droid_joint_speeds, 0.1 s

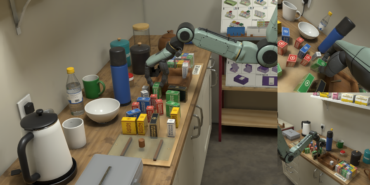R joints 7 12 101 -4 -73 5, 661 -63 104, 4 -1 -100, 98 -21 4, 10, tips 20 35 148, 21 76 150, 8 52 83, -14 49 74. Torso joints 786. Camera 598 1454 776, 9 -90 -42, -99 -5 -9

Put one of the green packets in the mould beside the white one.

[0.07, 0.16, 0.44, 0.05, -0.59, -0.10, 1.00, 0.000, 0.000, 0.000, 0.000, 0.000, 0.000, 0.000, 0.001, -0.017, 0.000, 0.010, -0.009, 0.000]
